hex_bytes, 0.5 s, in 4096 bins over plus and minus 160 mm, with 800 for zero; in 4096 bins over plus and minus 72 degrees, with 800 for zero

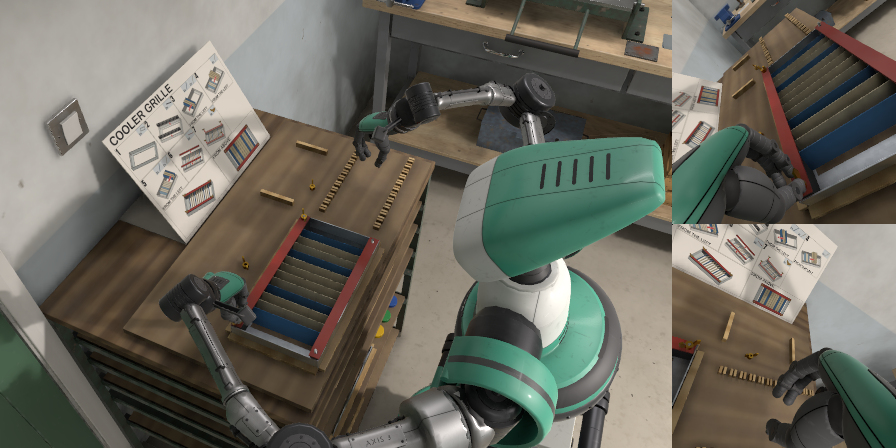R 89 889 972, 1 100 0, -72 1 70, 22, tips 15 28 125, 24 65 125, 6 65 125, -10 40 66, -22 39 60. L -191 1001 637, -1 100 0, -33 0 -94, 3, tips 27 -40 122, 22 -61 125, 6 -55 123, -10 -42 57, -22 -41 52. Base. Camera 1080, 1 75 66, 100 -1 0

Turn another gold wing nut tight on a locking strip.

800800800800800800C5D8008008008008008008008008008008008008008008007ED7F67F27FD7F78AEECC7ED85180F7FE7E080F8007F480D80281283B80880D8278027FE801
